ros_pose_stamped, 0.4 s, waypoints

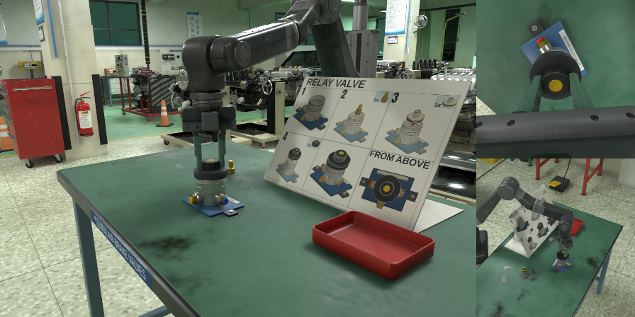R 630 -305 900, 0 0 -100, -45 89 0, 37. Camera 1350 -21 1111, -92 -28 -26, -29 96 -3
pose: {position: {x: 0.6301, y: -0.3053, z: 0.8996}, orientation: {x: -0.233, y: 0.973, z: 0.001, w: 0.001}}
gripper: {position: 0.0370}

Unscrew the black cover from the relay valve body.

pose: {position: {x: 0.6294, y: -0.3055, z: 0.8996}, orientation: {x: -0.634, y: 0.773, z: 0.002, w: 0.000}}
gripper: {position: 0.0270}
